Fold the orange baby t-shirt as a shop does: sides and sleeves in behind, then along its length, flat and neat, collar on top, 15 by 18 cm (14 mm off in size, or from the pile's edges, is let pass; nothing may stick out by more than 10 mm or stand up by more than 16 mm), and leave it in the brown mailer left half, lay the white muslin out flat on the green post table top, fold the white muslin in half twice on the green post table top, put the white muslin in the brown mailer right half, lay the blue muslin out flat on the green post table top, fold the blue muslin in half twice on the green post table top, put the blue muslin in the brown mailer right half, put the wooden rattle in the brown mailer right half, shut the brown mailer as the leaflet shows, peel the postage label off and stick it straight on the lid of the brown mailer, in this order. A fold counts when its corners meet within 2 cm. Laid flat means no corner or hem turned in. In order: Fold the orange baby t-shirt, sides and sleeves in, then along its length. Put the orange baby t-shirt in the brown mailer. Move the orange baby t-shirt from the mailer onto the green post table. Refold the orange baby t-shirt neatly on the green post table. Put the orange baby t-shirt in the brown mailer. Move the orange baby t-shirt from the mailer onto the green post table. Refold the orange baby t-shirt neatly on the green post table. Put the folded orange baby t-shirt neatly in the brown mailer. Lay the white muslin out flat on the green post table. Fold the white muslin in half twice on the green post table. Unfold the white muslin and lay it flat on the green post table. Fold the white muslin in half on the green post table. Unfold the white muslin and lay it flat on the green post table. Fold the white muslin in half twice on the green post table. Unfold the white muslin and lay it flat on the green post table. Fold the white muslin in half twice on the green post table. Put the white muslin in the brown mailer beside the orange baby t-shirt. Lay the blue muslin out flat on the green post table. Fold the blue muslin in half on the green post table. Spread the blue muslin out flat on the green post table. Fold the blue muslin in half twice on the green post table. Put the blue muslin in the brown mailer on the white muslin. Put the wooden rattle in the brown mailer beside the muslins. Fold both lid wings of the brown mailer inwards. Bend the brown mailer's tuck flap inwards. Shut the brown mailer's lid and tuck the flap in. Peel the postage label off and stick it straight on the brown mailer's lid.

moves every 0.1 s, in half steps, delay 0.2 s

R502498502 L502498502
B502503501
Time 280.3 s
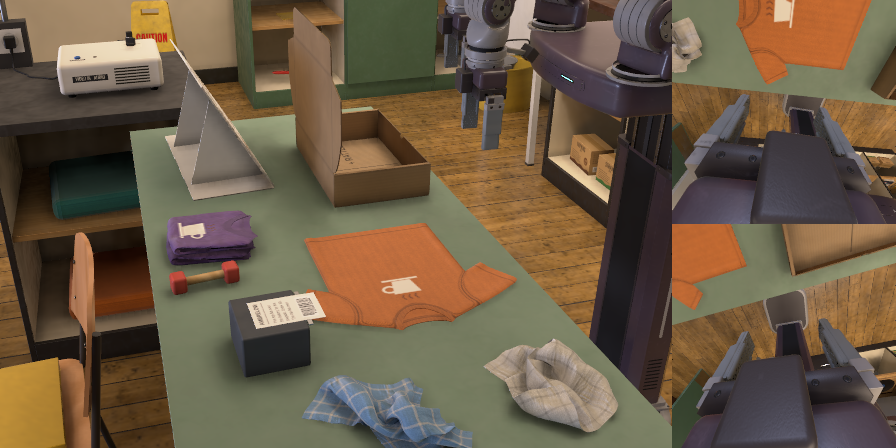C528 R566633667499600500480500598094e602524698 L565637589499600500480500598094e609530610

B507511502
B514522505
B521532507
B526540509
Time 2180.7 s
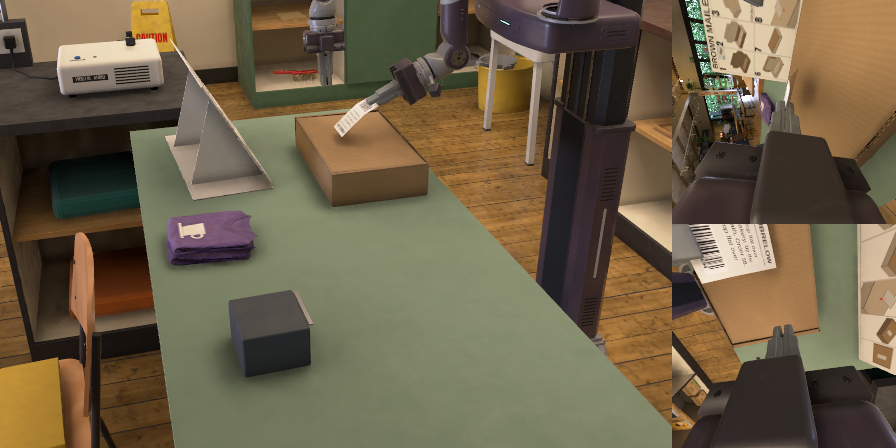C528 R495663739504599489403501477003e540558763 L520666717413544478543590511000e577573726

R494510477 L497510505
R494508481498498502500 L497508505
R495504487 L499506504
R499502494500498500500
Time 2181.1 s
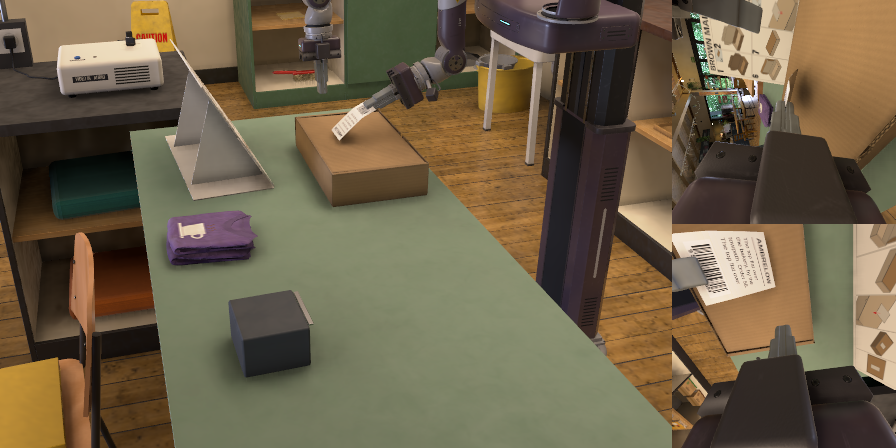C528 R492665734504599489403501475000e539563760 L518669718413543478542590511000e577576727

hold
hold
hold
hold
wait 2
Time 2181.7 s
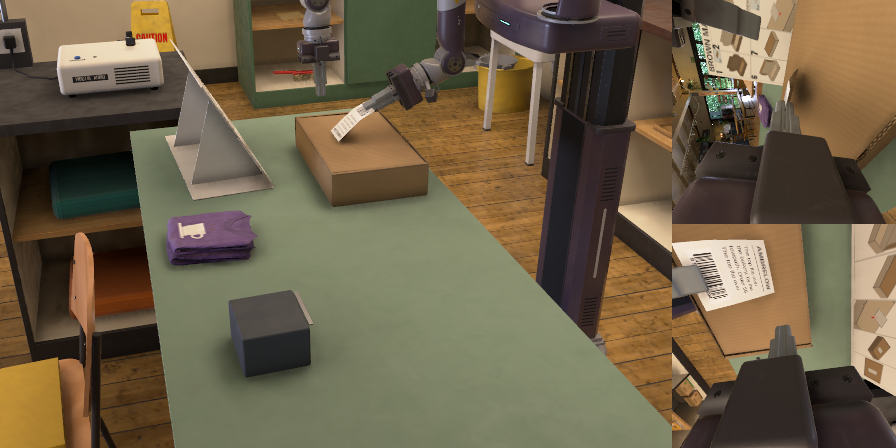C528 R492666733504599489403501474000e539564760 L518669718413543478542590511000e577576728

L504498497498500502500
hold
L502498500
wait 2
R503498495 L498502500
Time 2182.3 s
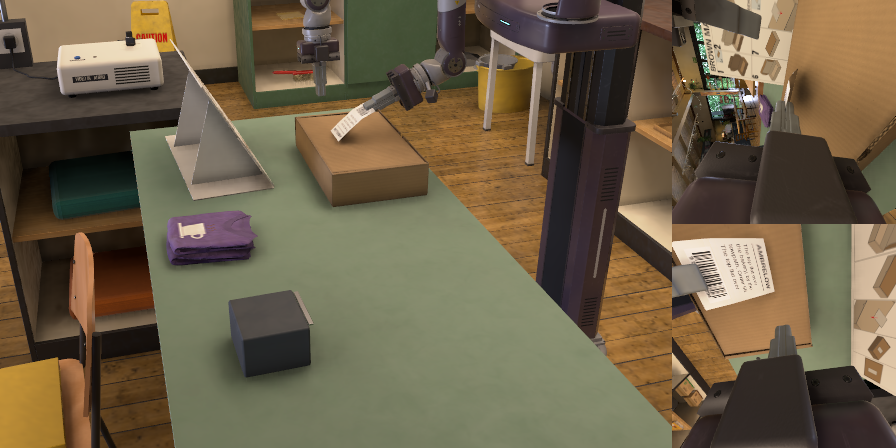C528 R492666733504599489403501474000e539564760 L518669718412543477541591510000e577577728

R506500491 L496508499
R508502488 L495510497
R510502486 L496510499
R511504482 L502510502
R513508481502500502500 L509510502
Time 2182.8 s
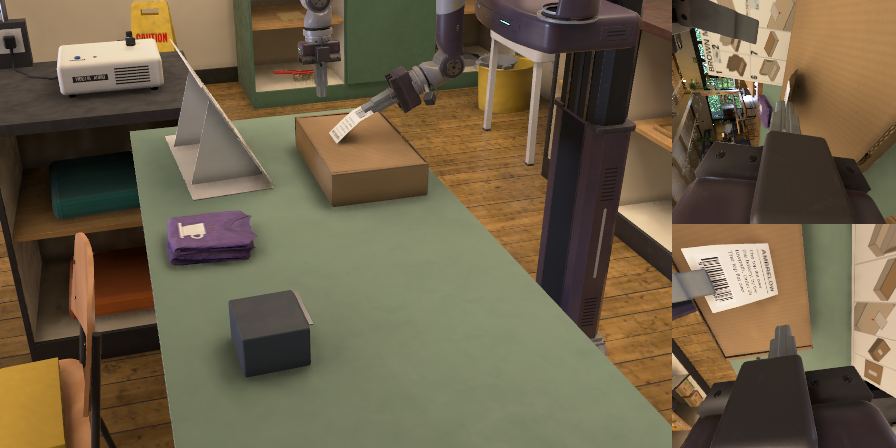C528 R493666731504599489403501474000e539564758 L517671718412542477541591510000e576579727

R513510481 L513510502
R514510479502500502500 L513508502500500502500
R514510479 L511508502
R513510481 L508510500
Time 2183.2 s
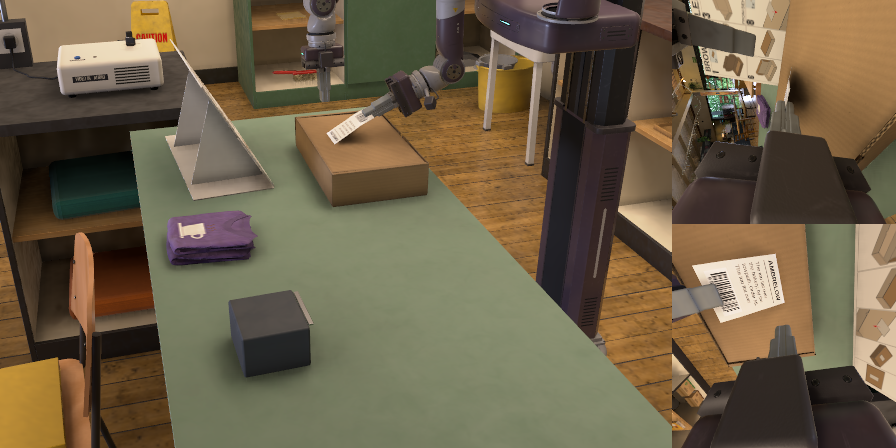C528 R495669727503599490403501474000e540566755 L518674718412542477541591510000e577582728

R513512483502500500500 L508510500500502502500
R513514483 L509510502
R513514483 L508512500498500502500
R513512483500500502500 L508512500
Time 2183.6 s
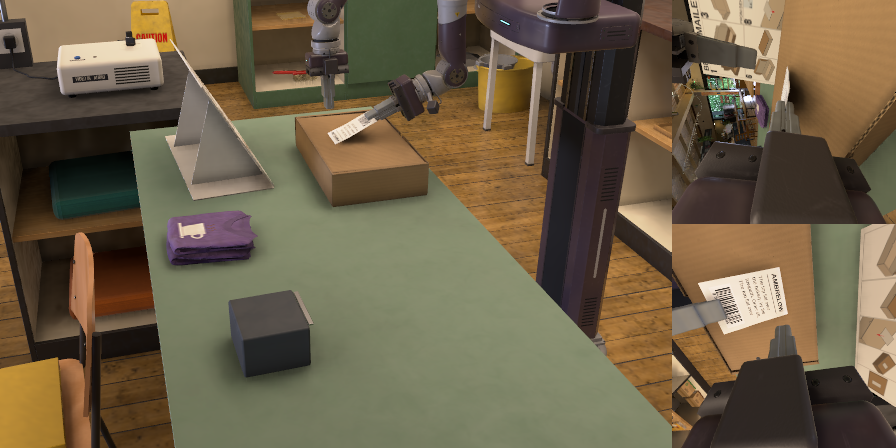C528 R498672723503600492403501474000e541568752 L520677719412541478540591510000e577585729

R513514483502500502500 L508512500
R512516486502500502500 L507512503500500502500
R512516486 L506512501
R512516488 L504510501500500502500
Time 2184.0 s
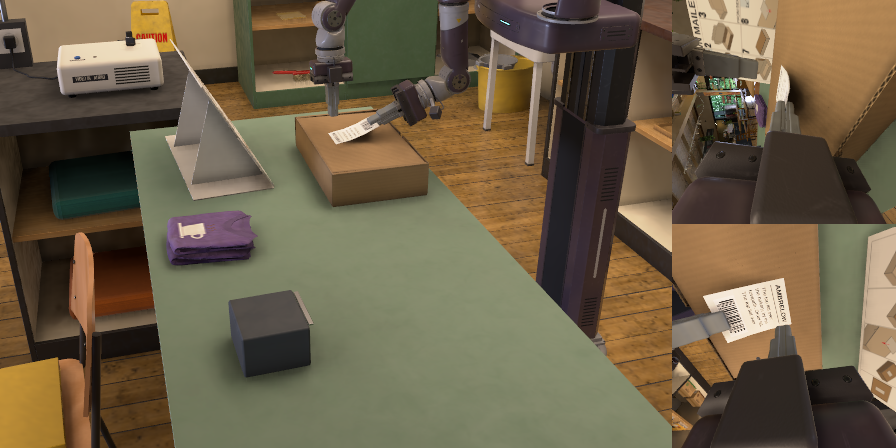C528 R500675719503600493403501474000e542571749 L521680719411540477539592510000e578589730

R508516490 L504510501498500502500
R507516493 L504508501
R507514495
R506508497 L502502500500500502500
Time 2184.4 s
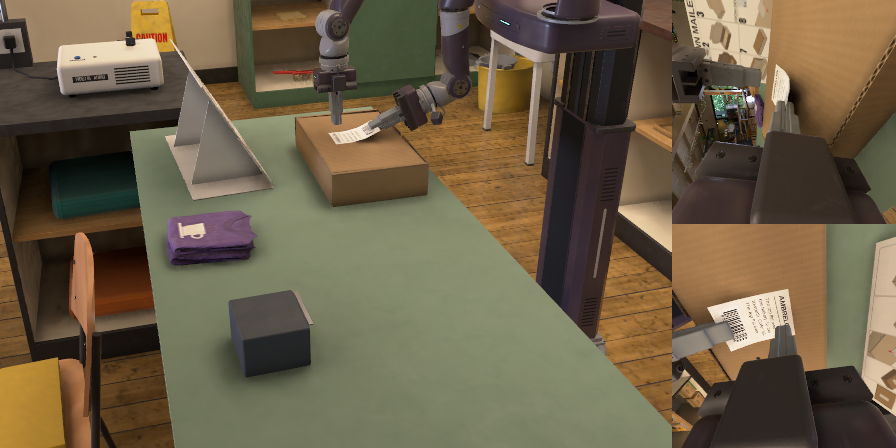C528 R502679716502600493403500474000e543575747 L522682719411538477537592509000e578592730

hold
R504500499502500500500
hold
hold
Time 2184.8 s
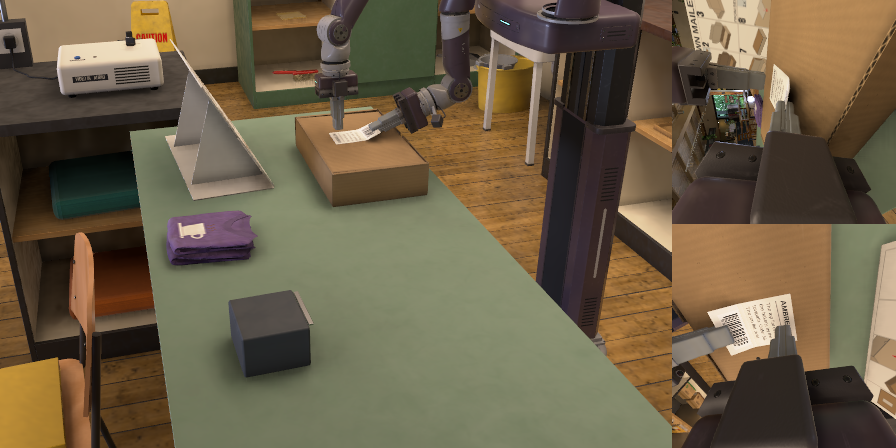C528 R502681716502600493403500474000e543576747 L522683719410538477537593509000e578593730

R502504502
R502510502500500502500
R502512500
R504512499
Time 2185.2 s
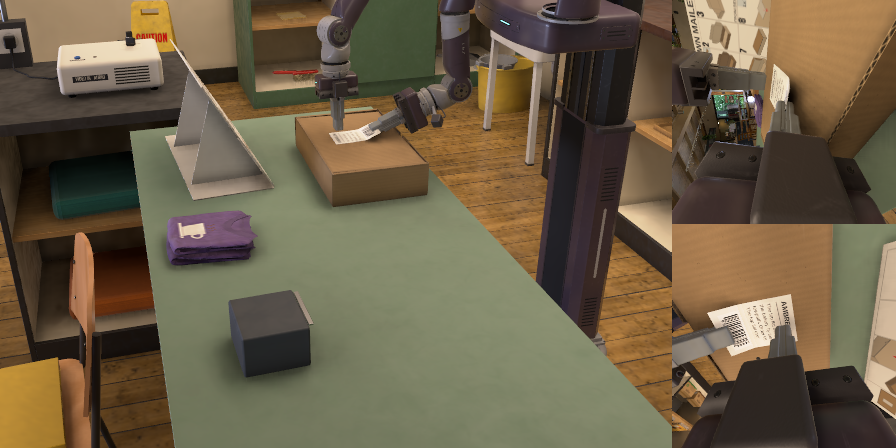C528 R503682716503600494403501474000e543577746 L522683719410538477537593509000e578593730

R504512499502500500500
R504512499
R502506500
R502502502500500502500
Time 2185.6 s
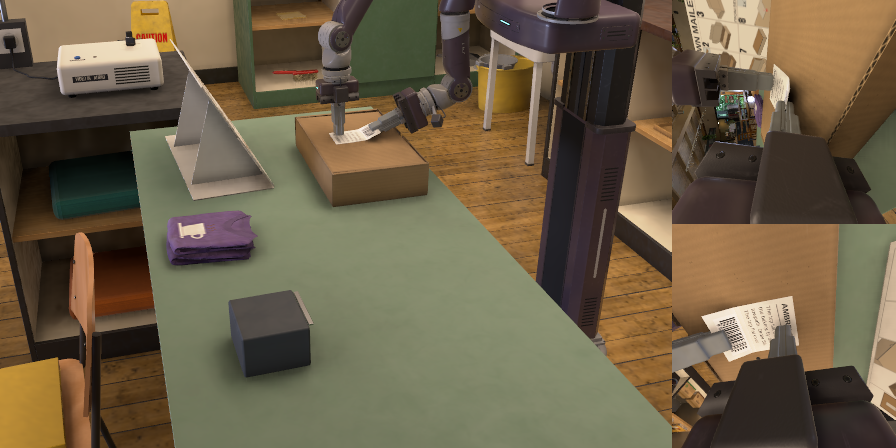C528 R503685715502600495403501474000e543580746 L522683719410538477537593509000e578593730

hold
hold
hold
R502500500
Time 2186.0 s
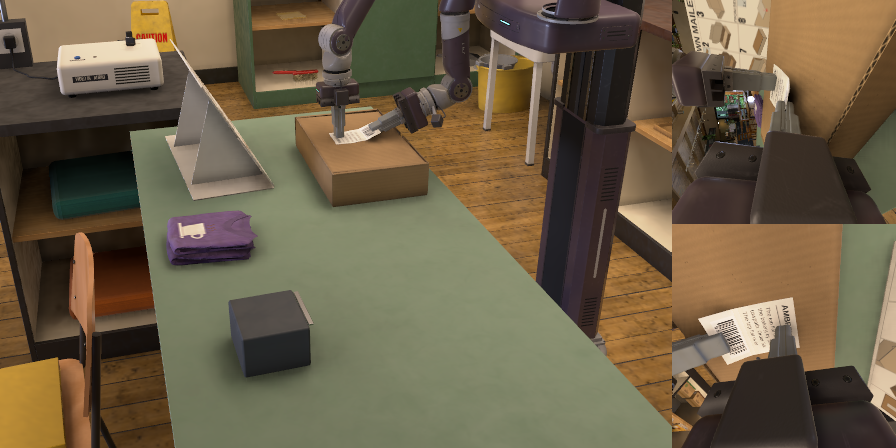C528 R503686716502600495403500474000e543580746 L522683719410538477537593509000e578593730

R502502500
R502504500
hold
hold
hold
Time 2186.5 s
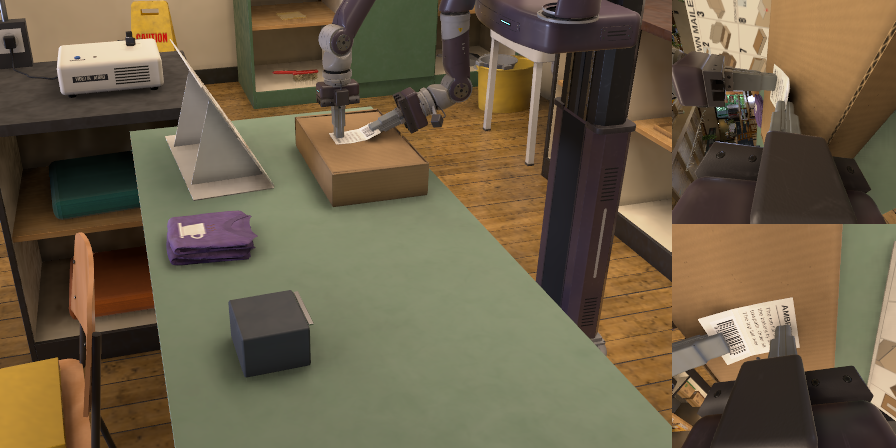C528 R503686716501600495403500474000e543580746 L522683719410538477536593509000e578593730

hold
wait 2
L502496502500500500510
L502494500
L500494500
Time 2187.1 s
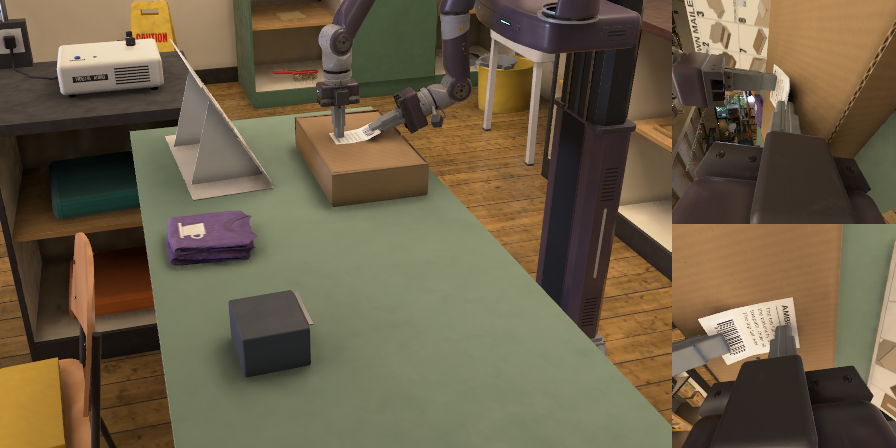C528 R503686716501600496403500474000e543580746 L522683719410538477537593509001e578593730

L500494500
L507496503
L515496503
L519496505
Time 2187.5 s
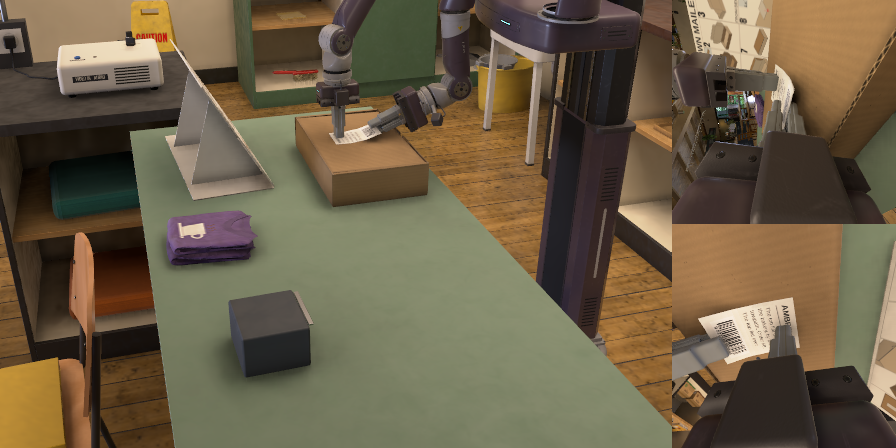C528 R503686716501600496403500474000e543580746 L522682719410538477537593509010e579592731

L519496505
L519496503
L519496505
L519496505
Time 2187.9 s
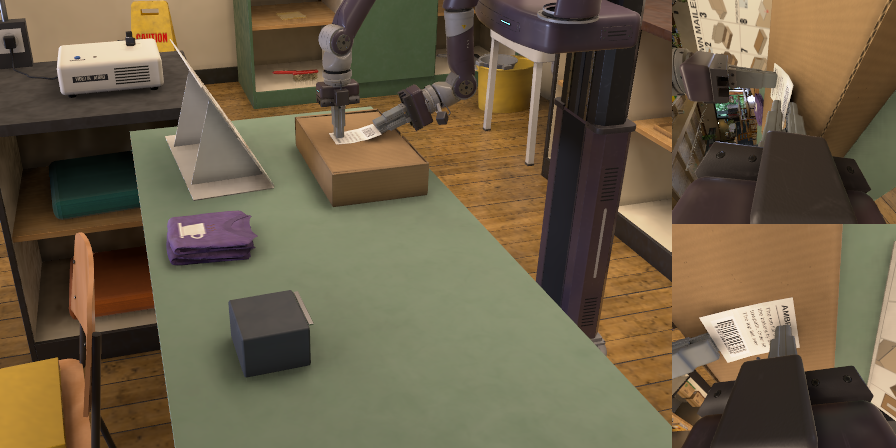C528 R503686716501600495403500474000e543581746 L526682720410538477537593509010e581591733

L517496503
L511498502
hold
hold
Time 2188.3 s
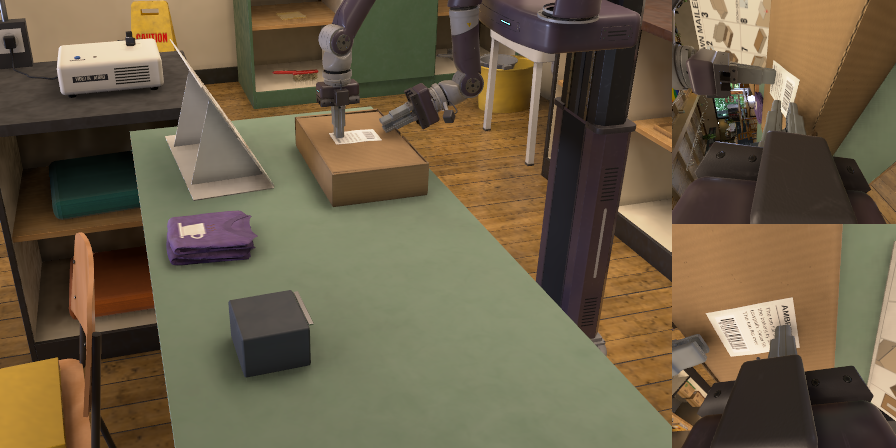C528 R503686716501600495403500474000e543581746 L529681721410538477537593510010e583591735

hold
hold
R504500499500500500500 L511492494500500498500
R504496499 L520484486501500496505
R508492499502500500500 L526478477501500496500
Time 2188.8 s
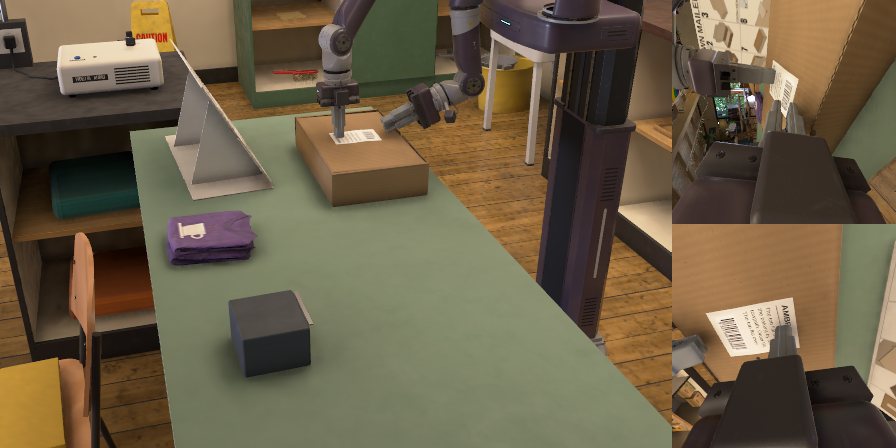C528 R503686716501600496403500474000e543580746 L530681721411539477537592509010e583590735

R512490500 L529476468501500496507
R521492502 L529474458501500494500
R529496505 L528474452501500494506
R534498506 L525476447503500493500
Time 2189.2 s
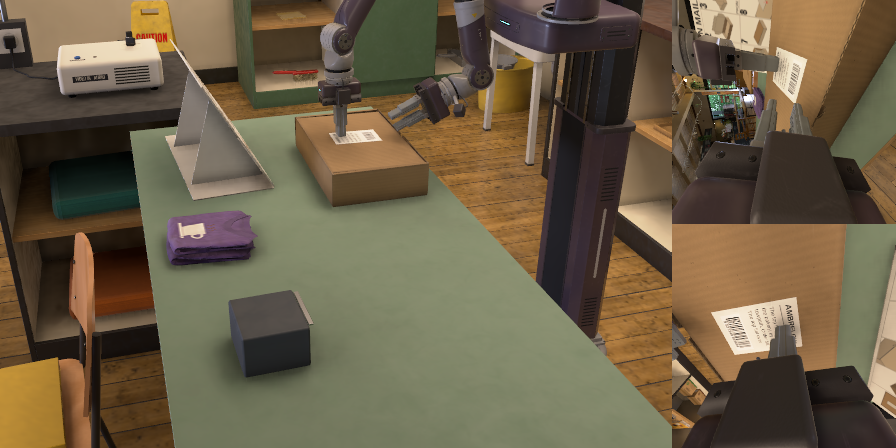C528 R505685716502600496403501474000e544578745 L536676714412543478542590510022e583583731

R532498506 L522476443503500493507
R523498506 L522476443501498494500
R513498504 L520476443501498494506
R509502502 L516476444503500493500
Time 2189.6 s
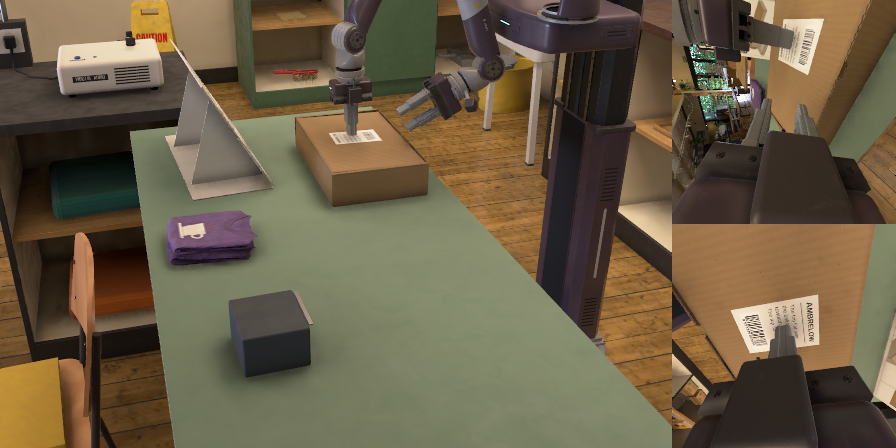C528 R511685717501600496403500474000e546574745 L541670701415548479547588512035e579576720

R506502499e500506500 L516478446502500491506e495464421
R506502499 L515480448500500492500
R506502501 L512482455501500494503
R505502503 L509484464501498496500
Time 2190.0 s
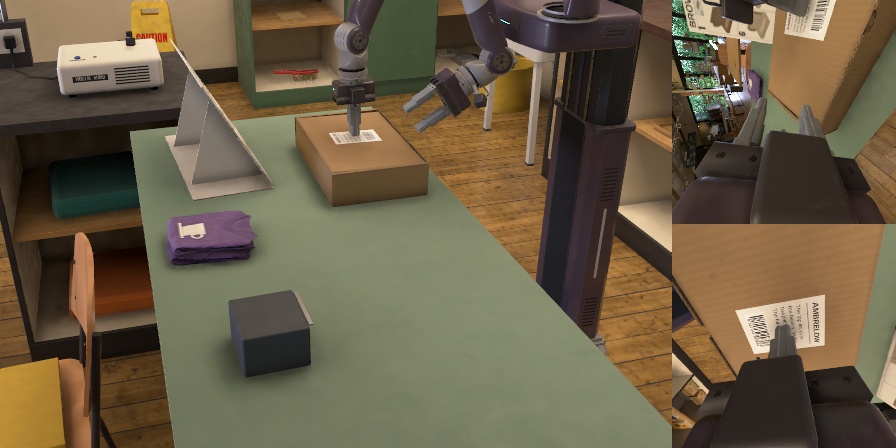C528 R513686717502600496403501474000e547574744 L544666689418554480552584513047e577568703

R503500504500500502500 L507486474501498496500
R502500502 L506492487
hold
hold
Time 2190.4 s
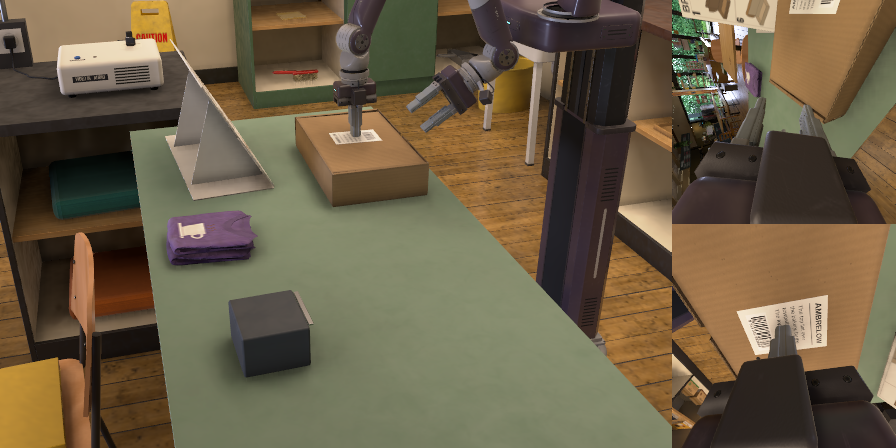C528 R513686717501600497403500474000e547574744 L546663682420557480555582514050e578564694

hold
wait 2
L501498504
hold
hold
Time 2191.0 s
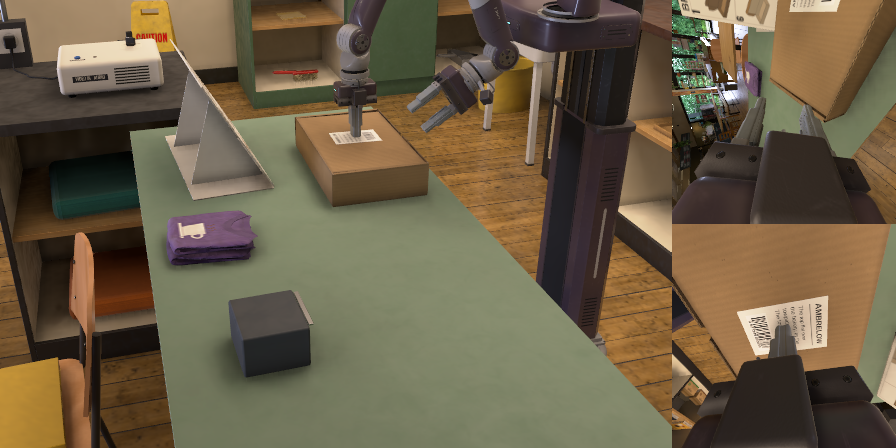C528 R513686717501600497403500474000e547574744 L546663682420557480555582514050e578564694

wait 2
R502502502
R502504502
R502504502
hold
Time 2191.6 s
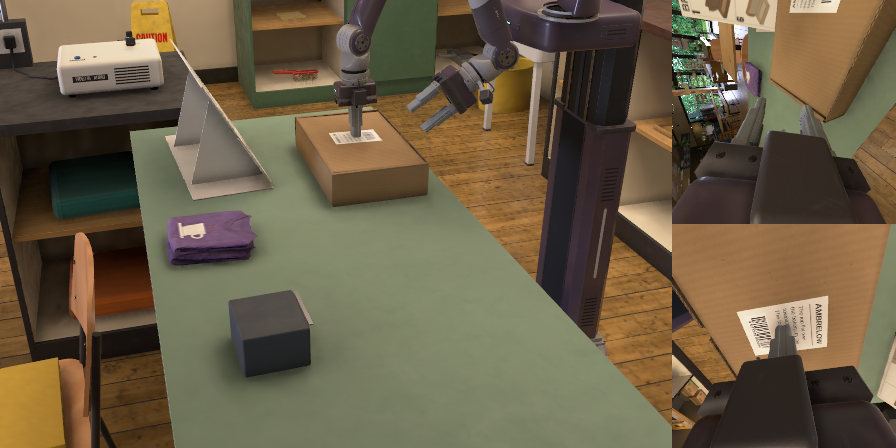C528 R513687717501600497403500474000e547574744 L545663682420557480555582514050e578564694

hold
hold
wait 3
R509498504
R518490509
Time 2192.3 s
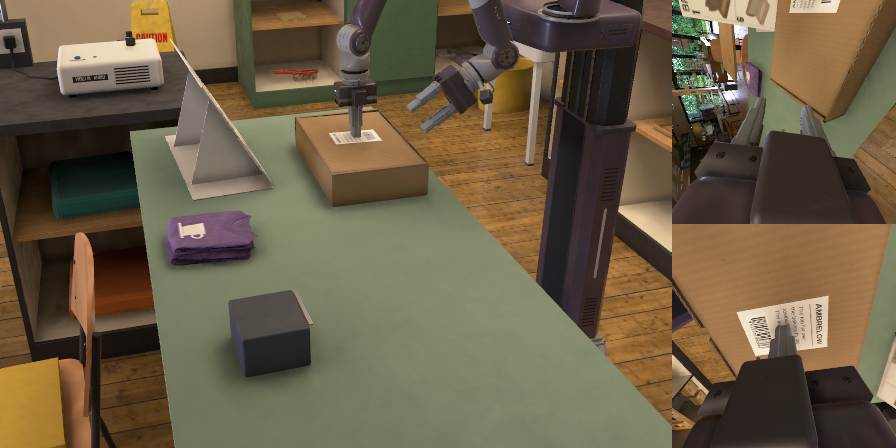C528 R513687717501600497403500474000e547574744 L546663682420557480555582514050e578564694

R529490511
R537496511
R537502511
R530506509
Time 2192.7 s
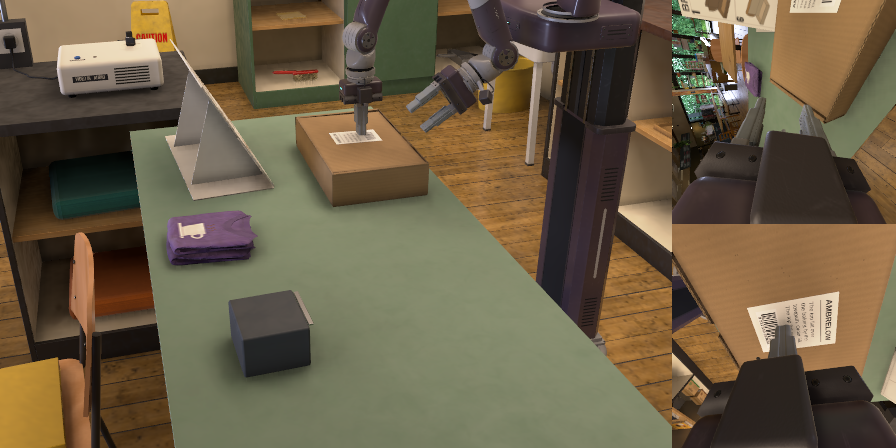C528 R519686719501600497403500474000e549570744 L545663682420557480555582514050e578564694

R517504505
R507502503
hold
R502498502
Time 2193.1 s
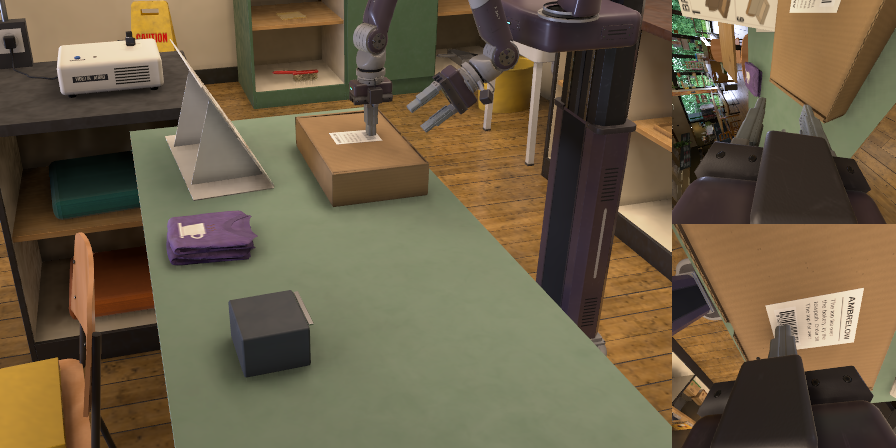C528 R523687720501600497403500474000e550570744 L545663682420557480555582514050e578564694

hold
R502500502
R502502502
R502504502
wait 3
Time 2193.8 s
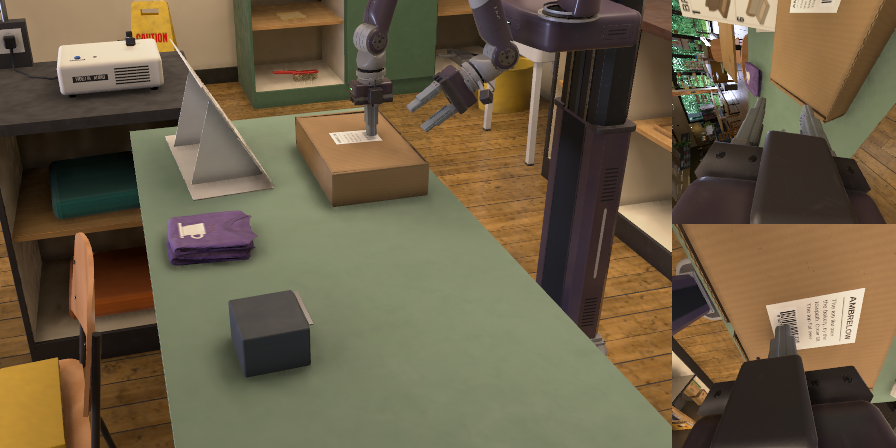C528 R523687720501600497403500474000e550570744 L546663682420557480555582514050e578564694

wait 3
R495494495502500500517
R488484490504500501540
R476486482503500504527
R469492477501500504527
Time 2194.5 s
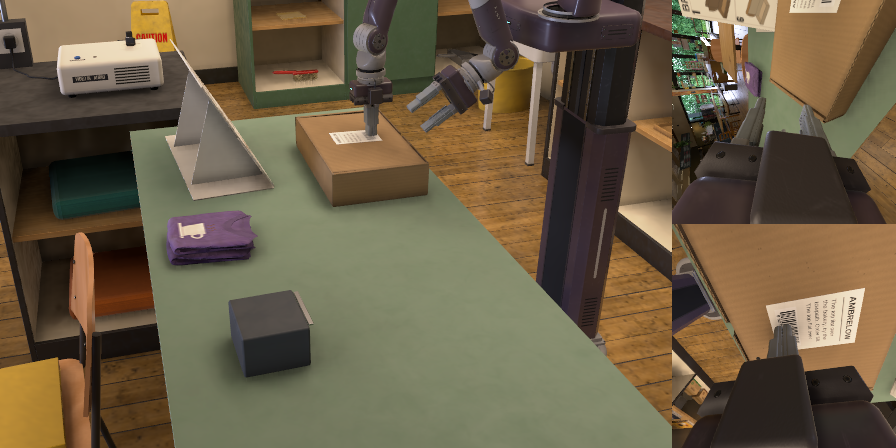C528 R522686719501600498403500474031e550569743 L545663682420557480555582514050e578564694

R471496475
R477498474500500502520
R488506478
R501512484500500502500
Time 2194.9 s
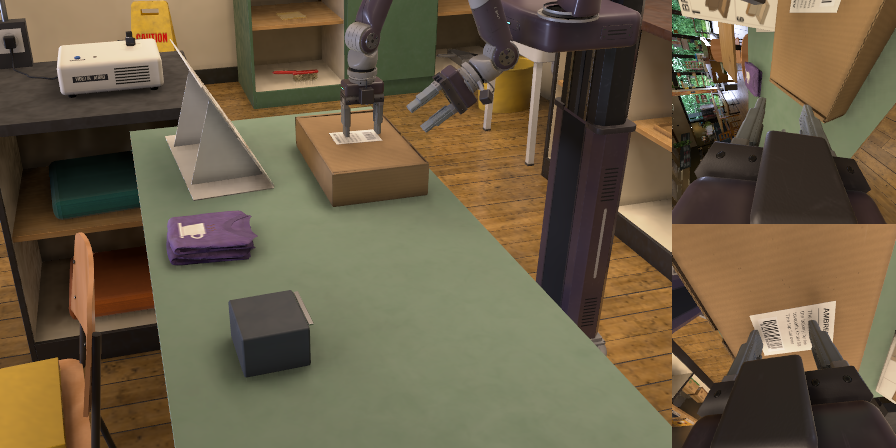C528 R515685714499600500403499474082e549573741 L545663682420557480555582514050e578564694

R504508491
hold
hold
hold
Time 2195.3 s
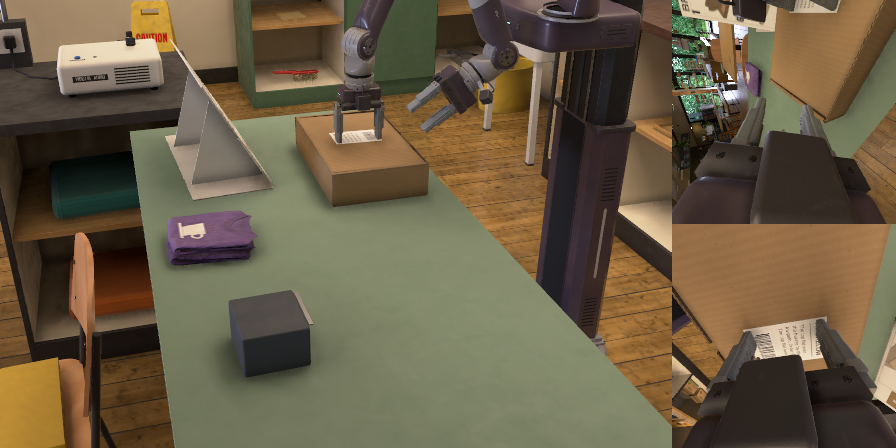C528 R515686710498600500403498474088e550576739 L545663682420557480555582514050e578564694

hold
hold
R501498504
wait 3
R500500502
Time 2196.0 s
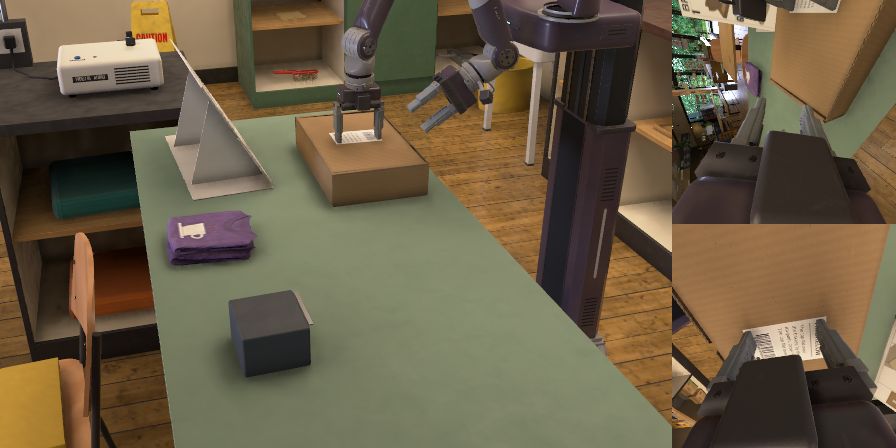C528 R514687710498600500403498474088e550576740 L545663682420557480555582514050e578564694

R500504502
R502508502
R502510502
hold
R502508502
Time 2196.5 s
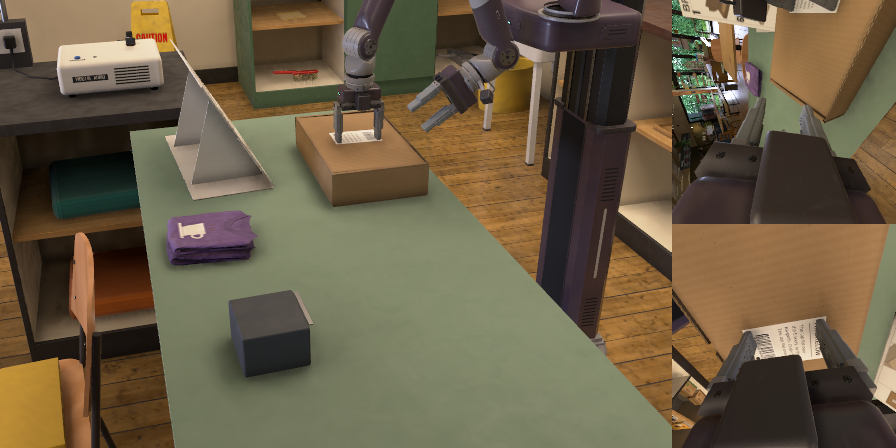C528 R514687710497600499403497474087e550576740 L546663683420556480555583514050e578564694

hold
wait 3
R501498508
R501490516
R495490527
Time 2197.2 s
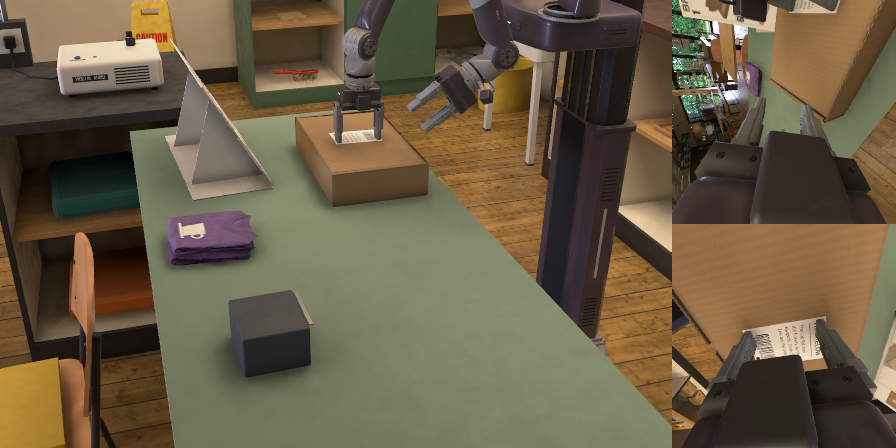C528 R514687711497600499403497474088e550576740 L546663683420557480555582514050e578564694

R493494538
R493500540
R494504534
R496504521
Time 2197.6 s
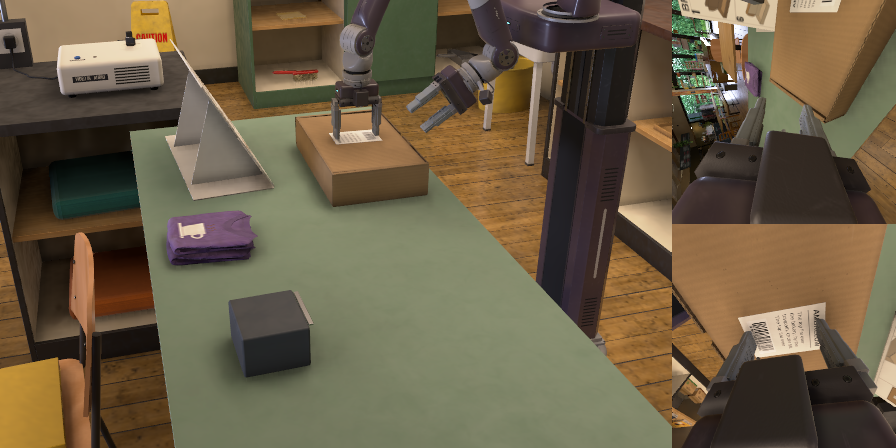C528 R513686717498600500403498474088e548573744 L545663682420557480555582514050e578564694

hold
hold
hold
hold
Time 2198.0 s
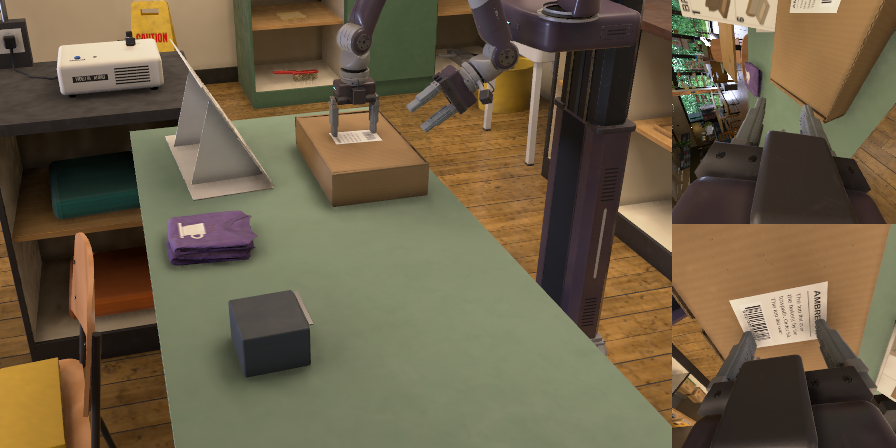C528 R512687720498600500403498474088e547573745 L545663682420557480555582514050e578564694

hold
R500500502
R500504502
R502508502
R502510502
hold
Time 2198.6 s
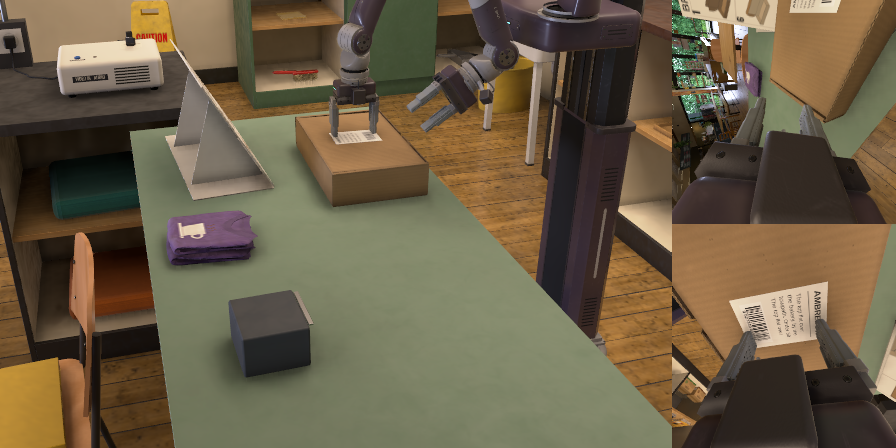C528 R512687720498600500403498474087e547574745 L546663682420557480555583514050e578564694

R502508502
hold
hold
hold
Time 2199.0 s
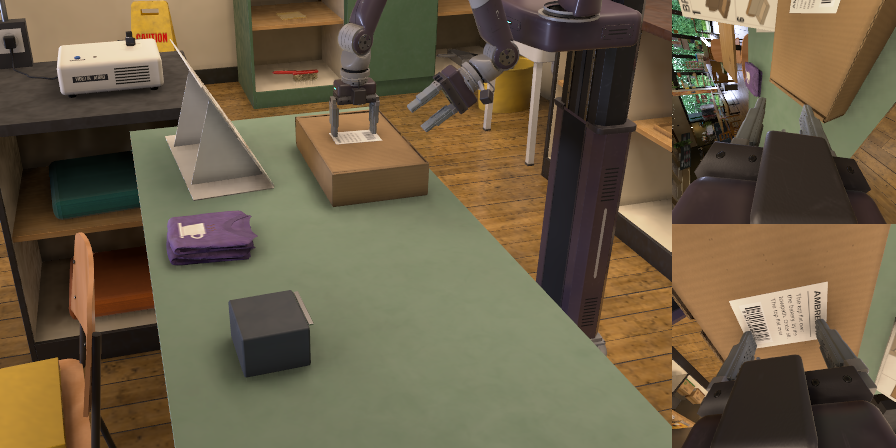C528 R512687720497600499403497474087e547574745 L546663683420557480555583514050e578564694

hold
R502496502 L501498496500500500503
R502484502 L500496490500500498507
R500468502 L501494484501500496500
R501456506 L505490481501500496505
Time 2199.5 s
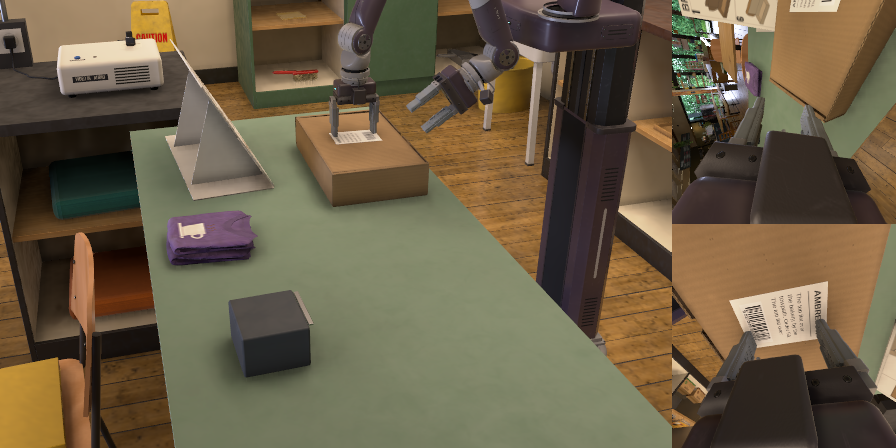C528 R512686720498600500403498474088e547572745 L545663681421557480555582514057e578563692

R502452512 L506488478501500494500
R502454520498500498500 L503488475503500493505
R500458533497500496500 L499488472503500493500
R500460543497500496500 L496484470501500494505
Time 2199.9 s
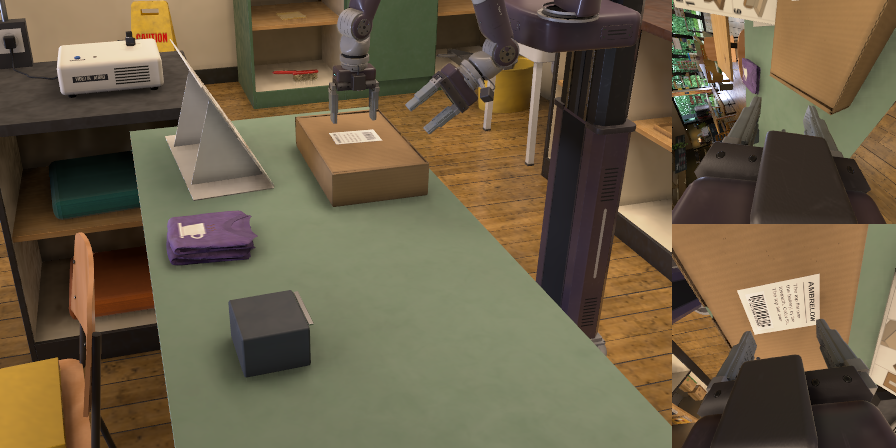C528 R512676723498600499403498474088e548563748 L546661676423561481559579515067e579558685

R499462547497500496500 L499484472501500494500
R499462549499500496500 L499482474501500494504
R499464549499502496500 L500484478503500493500
R499466547498504498500 L500484478501500494504
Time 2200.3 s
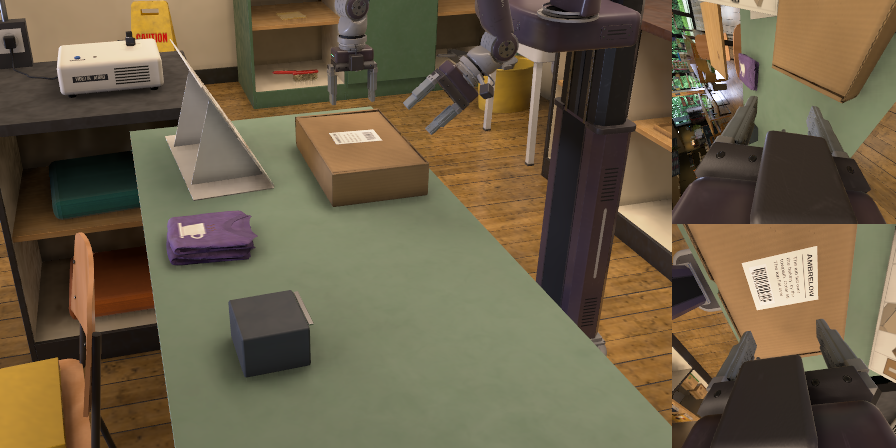C528 R511667733500600497403500474088e547554755 L545658669426565481563576516076e582552678

R499466547500504498500 L502486479501498496500
R499466547500506498500 L503484481501498496503
R499468547498506498500 L501484482501500496500
R499470547498506498500 L503486483501500496503
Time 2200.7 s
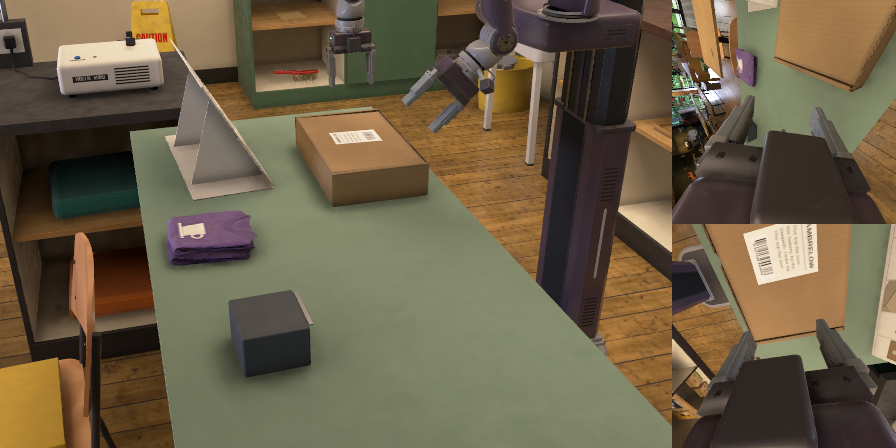C528 R511660743502600495403500478088e548547763 L545654664429568482566573517083e585547674

R498472543 L503486483501500496500
R499474539500504500500 L503486485
R500480531500504500500 L502488489500500498500
R500486522500504498500 L500492492500500498500
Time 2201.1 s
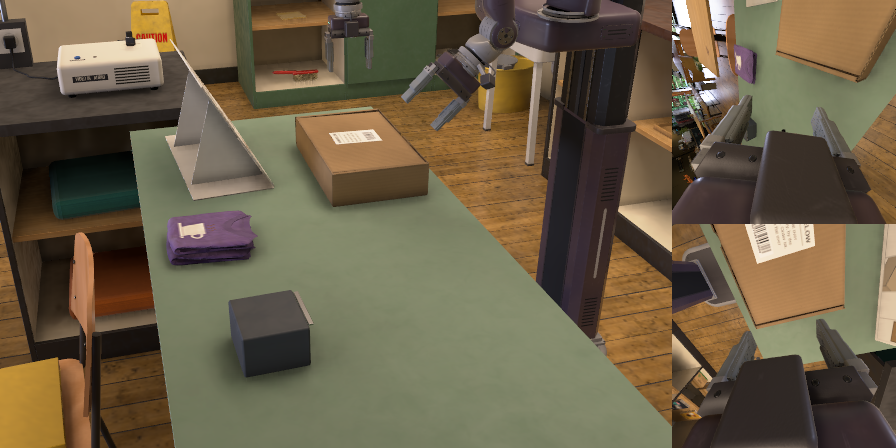C528 R510654752502600494402501481088e549541769 L545652660431570483568571517086e588543672

R500492512
R501496504
hold
hold
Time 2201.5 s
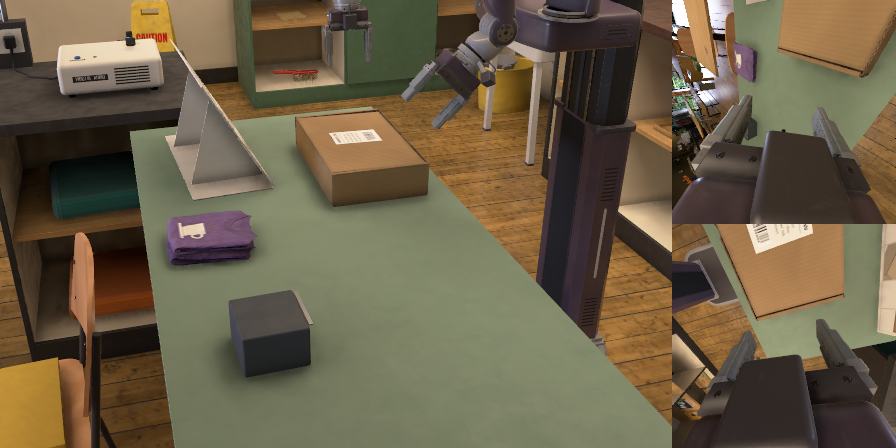C528 R510652755503600493402501483088e549540771 L545651659432571483569570517086e589541671

hold
hold
hold
hold
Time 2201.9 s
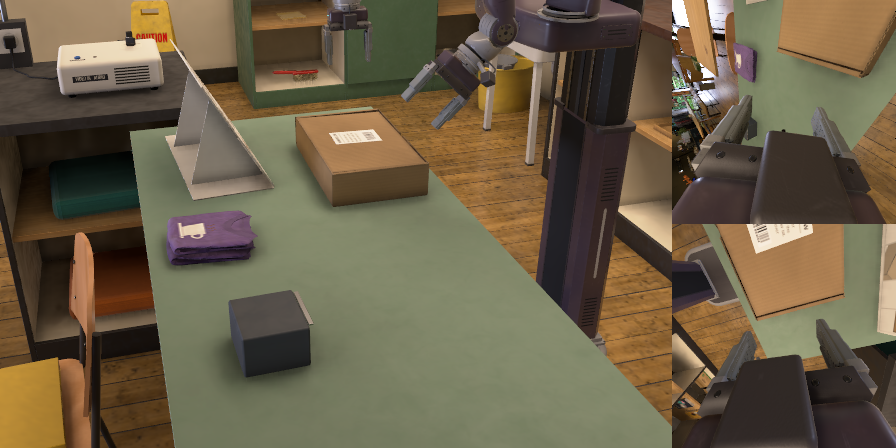C528 R510652755503600494402501483088e549540771 L545651659432571483569571517086e589541671

hold
hold
hold
hold
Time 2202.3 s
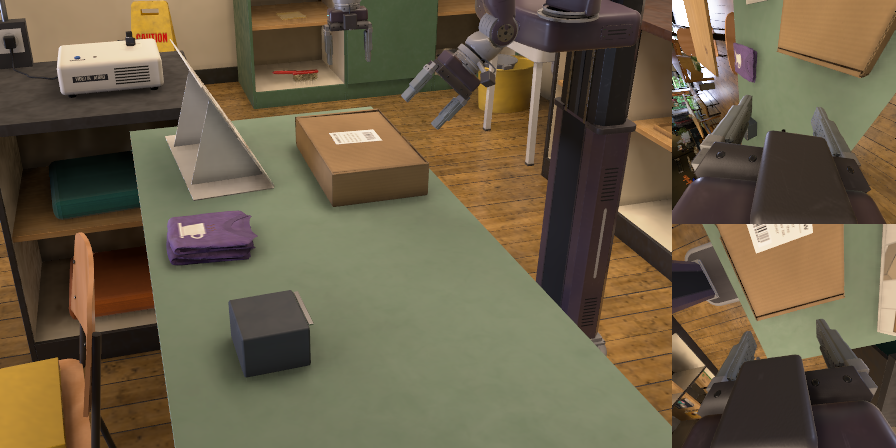C528 R510652755503600494402501483088e549540771 L545651659432571483569570517086e589541671

done
